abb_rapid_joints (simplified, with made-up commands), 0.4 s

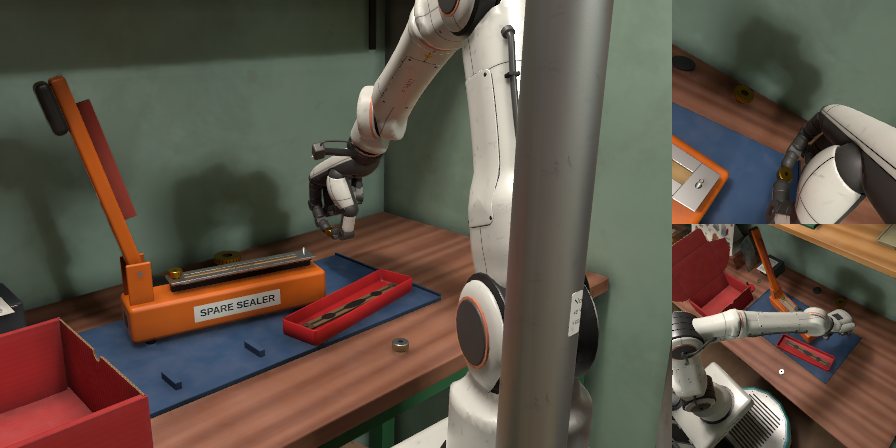R joints 25 12 109 19 25 -42, 645 -206 98, 4 -1 -100, 99 -17 4, 7, tips 25 46 154, 26 85 156, 9 64 89, -14 60 80, -31 59 73. Torso joints 459. Camera -309 541 507, 75 -59 -30, -62 -78 -1
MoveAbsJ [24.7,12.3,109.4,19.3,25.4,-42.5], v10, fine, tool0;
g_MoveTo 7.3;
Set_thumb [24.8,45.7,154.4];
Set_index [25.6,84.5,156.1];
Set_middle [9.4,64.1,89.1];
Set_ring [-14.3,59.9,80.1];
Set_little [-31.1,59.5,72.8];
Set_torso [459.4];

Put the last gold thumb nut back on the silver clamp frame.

MoveAbsJ [17.3,1.8,116.4,0.5,26.7,-17.1], v300, fine, tool0;
g_MoveTo 0.0;
Set_thumb [25.0,50.5,152.5];
Set_index [26.6,78.7,153.4];
Set_middle [9.4,64.5,88.7];
Set_ring [-14.1,59.7,80.4];
Set_little [-30.2,58.9,73.2];
